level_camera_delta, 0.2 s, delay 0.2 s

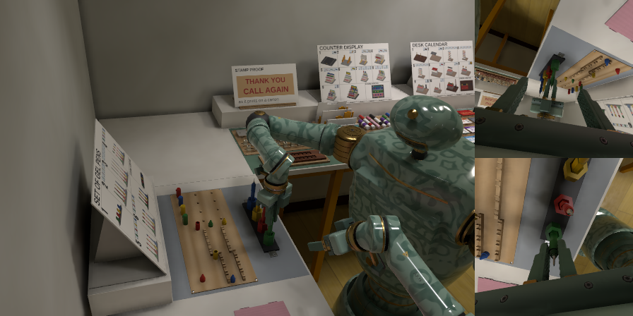R 147 799 937, 0 100 0, 70 0 72, 14. L 266 704 750, -34 71 62, -88 0 -48, 80. Base. Camera 901, 3 53 85, 100 -5 0

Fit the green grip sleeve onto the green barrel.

R500500500500500500515 L500500500 B500500500
